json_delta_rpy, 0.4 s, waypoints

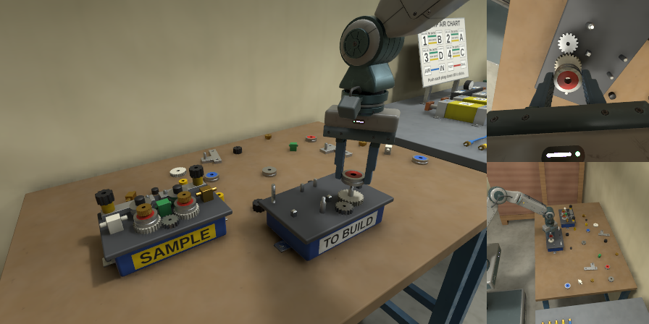R 564 251 116, 0 0 -100, 86 51 0, 39. Base. Camera 269 639 359, 80 -43 -42, -49 -87 -5

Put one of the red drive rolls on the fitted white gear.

{"arm": {"position": {"x": 0.1, "y": -1.1, "z": -12.2}, "rotation": {"roll": 0.0, "pitch": -0.5, "yaw": -0.5}, "grip": 0.00}}
